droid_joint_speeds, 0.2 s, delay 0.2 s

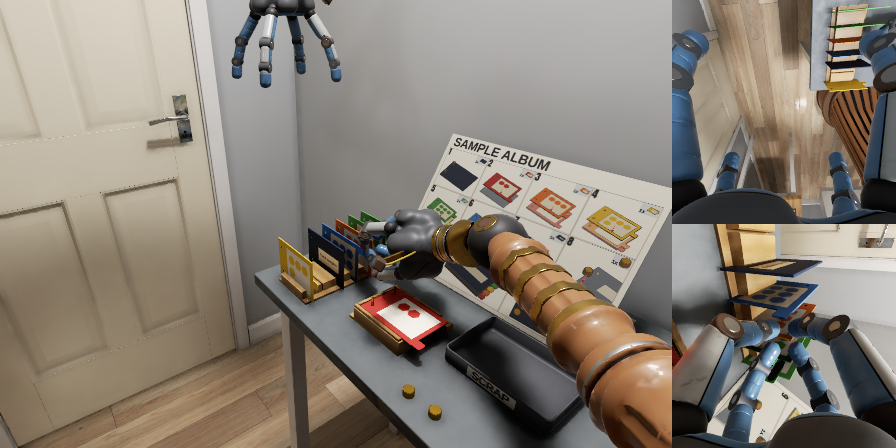R joints 15 37 -77 75 90 -38 -19, 614 307 90, 1 91 -42, 71 29 64, 21, tips 0 -20 179, 20 0 179, 0 21 179, -21 0 179. L joints 81 87 -81 101 89 -99 150, 589 583 391, -1 0 -100, 64 -77 0, 195, tips 0 110 179, 110 0 179, 0 -110 179, -110 0 179. Torso joints 452. Base. Camera 122 -224 496, 53 72 -45, 80 -60 0

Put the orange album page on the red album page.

[-0.04, 0.00, 0.02, -0.04, 0.02, 0.01, -0.02, 0.89, 0.000, 0.000, 0.000, 0.000, 0.000, 0.000, 0.000, 0.000, 0.000, 0.000, 0.000, 0.000, 0.00, 0.00, 0.00, 0.00, 0.00, 0.00, 0.00, 0.00, 0.000, 0.000, 0.000, 0.000, 0.000, 0.000, 0.000, 0.000, 0.000, 0.000, 0.000, 0.000, 0.000, 0.000, 0.000, 0.00]
